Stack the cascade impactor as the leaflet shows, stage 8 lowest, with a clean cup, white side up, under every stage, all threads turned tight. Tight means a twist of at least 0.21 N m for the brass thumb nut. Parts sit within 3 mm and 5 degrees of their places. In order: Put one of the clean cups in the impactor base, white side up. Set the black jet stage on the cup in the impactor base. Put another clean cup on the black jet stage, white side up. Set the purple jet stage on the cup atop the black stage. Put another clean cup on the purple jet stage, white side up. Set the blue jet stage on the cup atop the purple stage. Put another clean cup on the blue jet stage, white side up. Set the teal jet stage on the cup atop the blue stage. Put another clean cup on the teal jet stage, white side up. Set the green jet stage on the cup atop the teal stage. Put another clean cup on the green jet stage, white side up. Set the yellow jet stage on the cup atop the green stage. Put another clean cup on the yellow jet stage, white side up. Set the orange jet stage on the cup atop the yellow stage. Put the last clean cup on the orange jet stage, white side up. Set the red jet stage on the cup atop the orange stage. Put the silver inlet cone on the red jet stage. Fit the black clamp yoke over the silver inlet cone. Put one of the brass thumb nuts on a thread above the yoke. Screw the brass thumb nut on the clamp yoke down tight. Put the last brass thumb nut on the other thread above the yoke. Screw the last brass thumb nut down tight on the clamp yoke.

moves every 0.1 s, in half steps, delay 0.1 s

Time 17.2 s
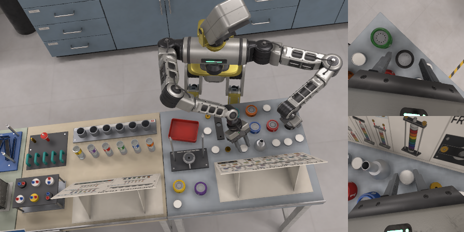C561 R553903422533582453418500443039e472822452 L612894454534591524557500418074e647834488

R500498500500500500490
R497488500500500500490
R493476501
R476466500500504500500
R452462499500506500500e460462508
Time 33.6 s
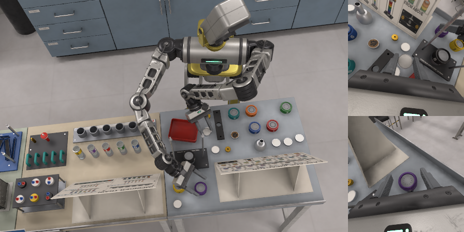C561 R499893374573558464456500410074e433849460 L504886435527570434408500462039e547810450

L426498448500558500500
L438498453500550500500
L456500464500538503500
L472500474500526503500
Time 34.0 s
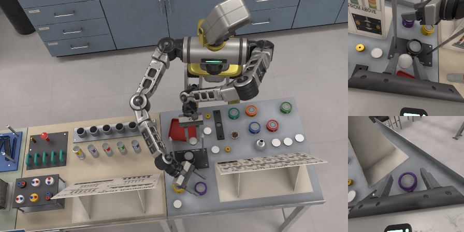C561 R499893374573558464456500410074e433849460 L489885424500570429400501501039e550810448

L487500488501514502500
hold
L500500500
hold
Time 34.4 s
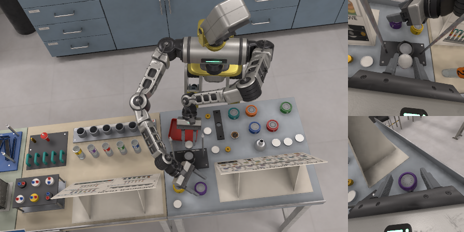C561 R499893374573558464456500410074e433849460 L486885422493570429401500510039e551810448

L500500497
R501504502500498497500 L501500486
R501510502 L499500472500498500500
R501518502 L497502460
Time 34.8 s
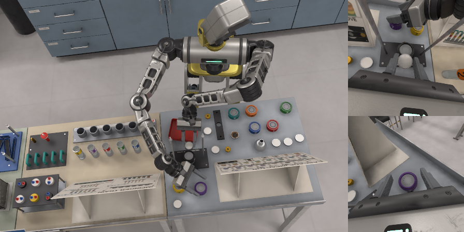C561 R499894374574557465457500410074e434851460 L486885419493571429400500510039e552811447

R503518503 L496504456
R503520500 L497504460
R502522499 L498508470
R500522500 L498512483e496504501
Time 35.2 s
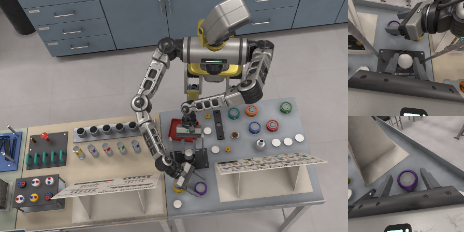C561 R500899374574557465457500410074e435853460 L486887410494571430400500509039e553813446

R500518500 L499514493
R500512500 L499510498
R500508500 L500510500
hold
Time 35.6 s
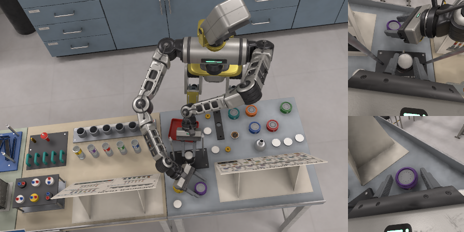C561 R500901374574557465457500410074e436855460 L485889409493570429400500509039e552814446

hold
R500502500500500500460 L500506500502500499514
R500502500500500500460
R500500500500500500460
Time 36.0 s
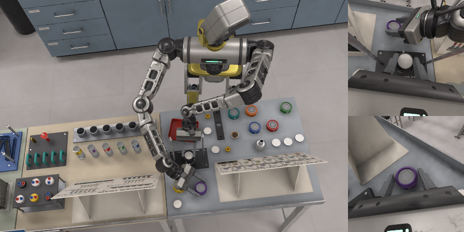C561 R500902374574557465457500410057e436855460 L486889409494571429400500509053e551815446

R500500500500500500490
R499498498500500500490 L500496503
R497488500500500500490 L500488503
R496474501 L501474504500498500500
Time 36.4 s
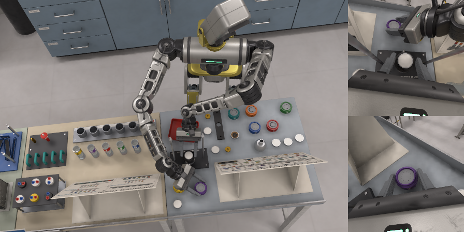C561 R500901374574557465457500410057e435855460 L485889410494571430400500509053e552814447

R490456501 L502456511500496500500
R482438500 L503440516500492500500
R469420500500502500500 L507420523501488502500
R460406503500504500500 L510408531503484500504
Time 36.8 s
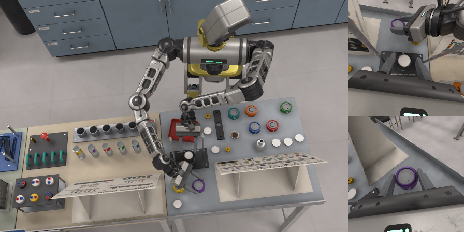C561 R496889374574557464456500410057e430848461 L486876413497571430400500504053e553807448

R454402502499504498500e463444516 L516404537503480500500e508444525
R451402505500504497500 L525406539504478499500e508444528
R447404506502504499500 L538410538504474499500
R446406507500506500500 L552418539504472499500
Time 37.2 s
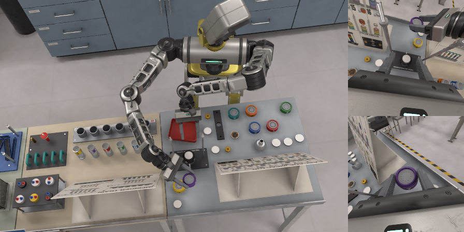C561 R485868375573557462453501412057e423837465 L491856421508573432401500488057e556796454

R445408510 L571436537503470500500
R445410516500504500500 L588454532504470502500
R442412521500504500500 L600472527506472500500e566472506
R441418530500504500500 L606488522506472500500e573480506
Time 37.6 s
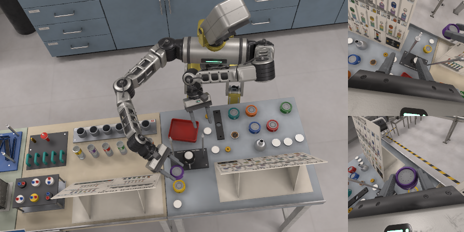C561 R473848378572557459450500413057e417828470 L509845429521575437405500468057e567788456

R440430546500506500500 L608500518504472502500e576488503
R440444562500508500500 L610510514503474500500e579496500
R446466578500512500500 L610516511503474500500e581502502
R456488590500516500500 L610522511503474500500e582508506
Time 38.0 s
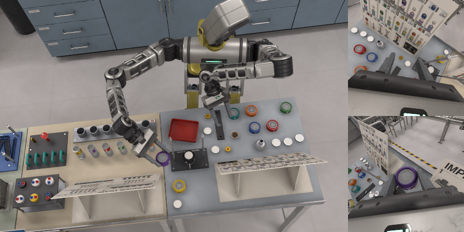C561 R460836391569557454445500417057e405824483 L532846433531577444413499450057e584787457

R466506595502520499500 L608524510503476500500e581508512
R474520596502524499500 L606524509503476500500e577496526
R490540590501528502500 L604528508504474502500e577500529
R508560580501530502500 L603534506504474502500e578516523
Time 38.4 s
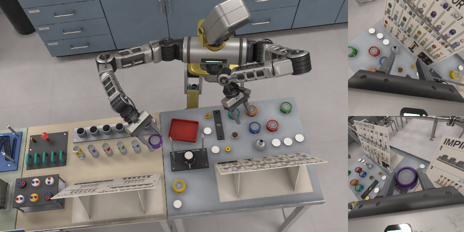C561 R454841411559557443430500428057e394827506 L554851435540578452424499436057e602787462

R529574562502528499500 L600540503503476500500
R542582546502524499500 L596548502503476500500
R551586532503522500500 L591558498501476502500
R555586521500520500500 L583566495501476502500
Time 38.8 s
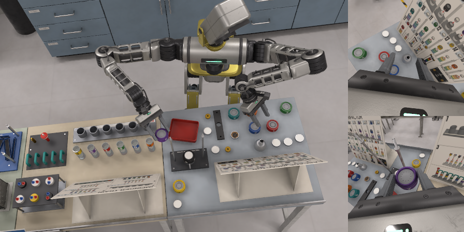C561 R462858421547557433418500443057e392831515 L575861435547580461436500423057e618796465

R557588514500518500500 L570576490501478502500
R557586509500518500500 L559584486501480502500
R554576504500516500500 L547590484501480502500
R547562499499512498500e519522436 L534592481501482502500e507528486
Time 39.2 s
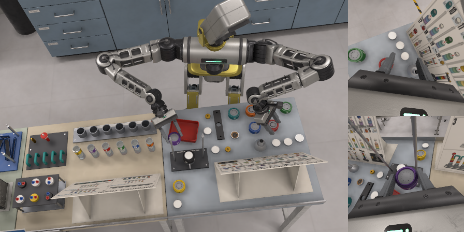C561 R474876424538558428411500454057e394835504 L589879433551581470449500414057e626808465

R534546497499508498500 L523588480501486502500e506560476
R523528499500506500500 L513576481501490502500e515578477
R513514500 L510558487501492502500
L502538490500496503500
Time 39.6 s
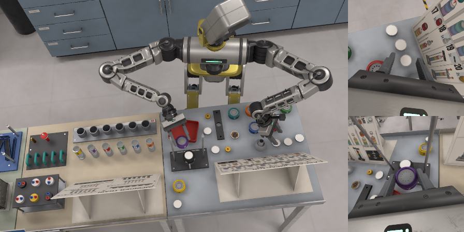C561 R480883424535558426409501458057e397838496 L593896429552582476457501410057e626820460

L499518496
hold
L500500500500500500500
hold
R500500497 L500500500
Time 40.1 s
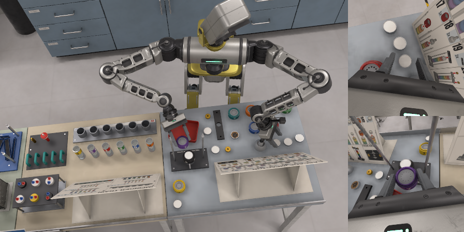C561 R480883424535558426409501458057e397838496 L592898428552582476458500409057e626821460

R505500485 L500502500
R514500470498500501500 L502506499
R520500456 L500508497
R524500451 L500508497e502514499
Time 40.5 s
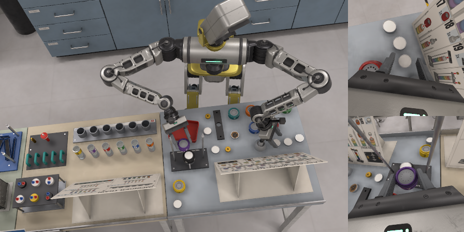C561 R483883418534557426409500458057e400838490 L593899428552582476458500409057e626821459

R521500453499500498500 L500508497e506520500
R516502463 L502510499e503518500
R510508478 L500512500e502512499
R505514490 L500510500
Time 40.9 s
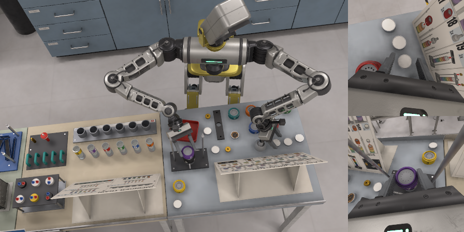C561 R486884410535557425409500458057e404839484 L593901428552582476458500409057e627825459

R502516496 L500508500
R500516500 L500508500
R500512500 L500506500
R500510500
